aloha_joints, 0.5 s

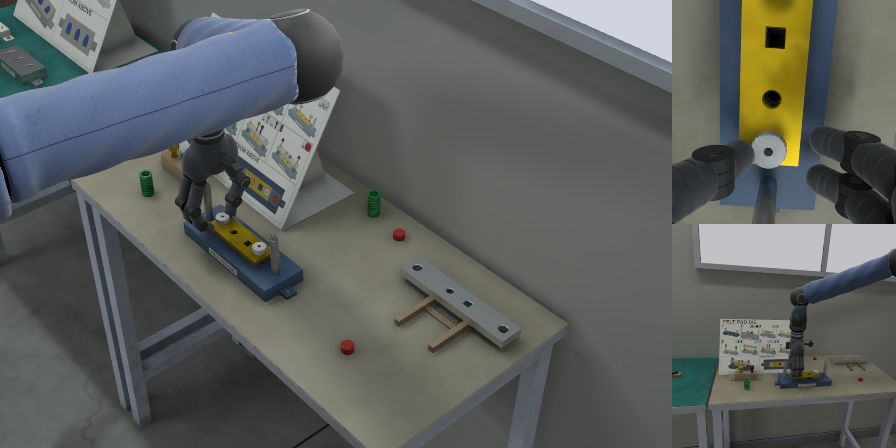R joints 91 34 -115 92 -67 0 -8, 799 -215 73, 0 -1 -100, -91 40 0, 38, tips 0 -33 177, 15 27 178, -15 28 178. Torso joints 808. Base. Camera -422 -1036 1221, 71 33 -63, 42 -91 0
[1.592, 0.590, -1.999, 1.606, -1.162, -0.005, -0.141, 0.25, 0.000, -0.033, 0.177, 0.015, 0.027, 0.178, -0.015, 0.028, 0.178, 0.808, 0.000, 0.000, 0.000]

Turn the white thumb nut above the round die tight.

[1.590, 0.617, -1.991, 1.722, -1.175, -0.052, -0.059, 0.20, 0.000, -0.025, 0.176, 0.015, 0.027, 0.178, -0.015, 0.027, 0.178, 0.805, 0.000, 0.000, 0.000]
